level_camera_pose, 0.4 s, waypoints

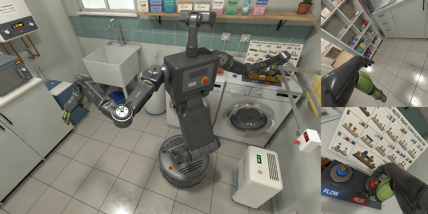R 932 754 1193, 0 100 1, 50 -1 87, 45, tips 15 14 125, 23 74 126, 6 73 125, -10 42 58, -21 41 53. L -511 616 613, 1 100 1, 80 -1 60, 96, tips 15 12 123, 21 -106 124, 4 -106 125, -13 -107 122, -28 -104 102. Base. Camera 1700, -4 68 73, 100 5 0
R733688548500600501550499587045t500500500i500500500m500500500r500500500l500500500 L372654403501600501580499560096t500500500i500500500m500500500r500500500l500500500 B500500500

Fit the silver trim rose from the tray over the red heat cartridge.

R733688548499600501550500587030t500509499i499496500m500497500l501500501
